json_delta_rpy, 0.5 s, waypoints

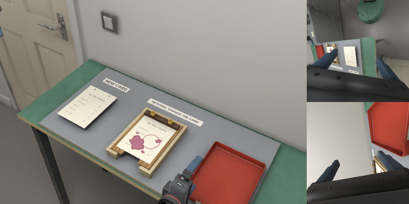R 770 -303 182, 93 34 -16, -15 -5 -99, 110. L 510 516 343, -4 -53 -85, 2 85 -53, 110. Base. Camera 331 -679 1026, 43 57 -69, 80 -60 0

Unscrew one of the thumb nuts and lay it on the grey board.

{"right": {"position": {"x": 0.1, "y": -0.7, "z": -0.6}, "rotation": {"roll": 0.1, "pitch": 0.0, "yaw": 0.0}}, "left": {"position": {"x": 33.6, "y": -142.1, "z": -13.7}, "rotation": {"roll": 12.7, "pitch": 2.9, "yaw": -4.5}}}
